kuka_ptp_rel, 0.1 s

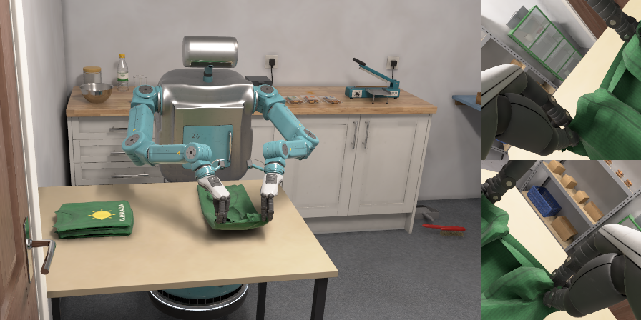R joints 80 12 -58 67 38 -62 28, 718 -46 81, 16 6 -99, 93 33 17, 0, tips 14 37 125, 22 49 125, 3 46 125. L joints 80 20 -60 73 41 -62 29, 715 96 81, 16 -5 -99, -94 29 -17, 0, tips 15 -37 125, 21 -50 126, 3 -46 125. Torso joints 205. Base. Camera 2229 -355 856, -91 22 -35, 21 98 5

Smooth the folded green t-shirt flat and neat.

R: PTP_REL {A1 -0.22, A2 0.56, A3 0.27, A4 1.47, A5 -0.70, A6 0.06, A7 0.83}
L: PTP_REL {A1 -0.11, A2 0.56, A3 0.32, A4 1.22, A5 -0.44, A6 0.23, A7 0.39}
